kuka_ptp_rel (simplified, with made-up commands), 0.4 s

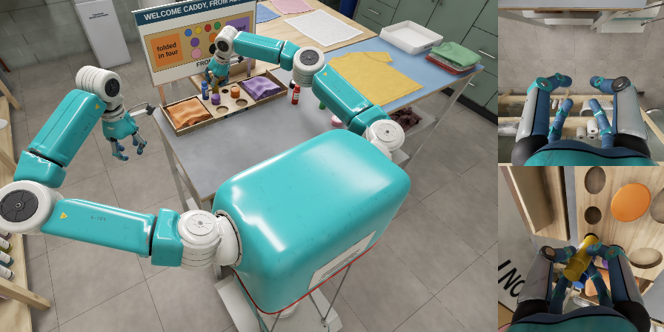R joints 107 24 -90 39 103 -70 -97, 691 -85 84, 36 11 -93, -67 72 -18, 23, tips 0 -19 123, 20 0 123, 0 18 123, -18 0 123. L joints 90 78 -55 107 -70 107 -82, 421 317 158, -1 -1 -100, -72 -70 1, 40, tips 0 27 123, 27 0 123, 0 -27 123, -27 0 123. Torso joints 324. Base. Camera -200 326 747, 52 -35 -78, -53 -85 2

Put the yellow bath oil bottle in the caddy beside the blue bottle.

R: PTP_REL {A1 0.02, A2 -0.78, A3 -0.64, A4 -0.40, A5 -1.07, A6 0.49, A7 0.30}
R: GRIP(8.2)
L: PTP_REL {A1 0.00, A2 -0.01, A3 0.00, A4 -0.05, A5 -0.01, A6 0.02, A7 -0.03}
L: GRIP(40.2)
